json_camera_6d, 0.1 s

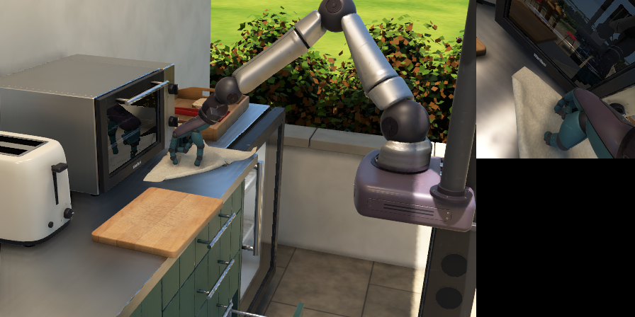R -147 7 1716, -4 94 35, -99 -8 11, 29, tips 14 16 125, 15 77 126, 6 43 74, -10 40 66, -21 39 60. Camera 1535, 3 -94 -35
{"arm": {"position": [-0.147, 0.007, 1.716], "rotation": [-0.132, 0.341, -0.931, -0.991, -0.081, 0.111], "gripper": 0.029, "thumb": [0.014, 0.016, 0.125], "index": [0.015, 0.077, 0.126], "middle": [0.006, 0.043, 0.074], "ring": [-0.010, 0.040, 0.066], "little": [-0.021, 0.039, 0.060]}}

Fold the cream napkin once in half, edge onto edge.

{"arm": {"position": [-0.147, 0.008, 1.717], "rotation": [-0.132, 0.340, -0.931, -0.990, -0.082, 0.111], "gripper": 0.029, "thumb": [0.015, 0.016, 0.125], "index": [0.017, 0.072, 0.126], "middle": [0.006, 0.044, 0.074], "ring": [-0.010, 0.040, 0.067], "little": [-0.021, 0.039, 0.060]}}
